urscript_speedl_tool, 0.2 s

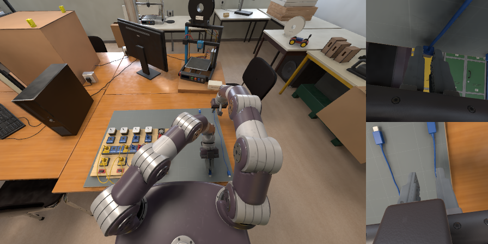R 223 649 613, -1 96 29, 100 0 3, 27. L 147 720 230, 5 66 -75, 100 -3 4, 14. Base. Camera 761, 0 79 62, 100 0 0

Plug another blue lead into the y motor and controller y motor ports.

speedl(in_tool([0.029, -0.041, 0.026, 0.00, 0.06, 0.00]), a=5) # right
rq_move(183) # right
speedl(in_tool([-0.039, -0.030, -0.097, -0.09, 0.33, 0.36]), a=5) # left
rq_move(255) # left
set_base([0.000, 0.000, 0.00])
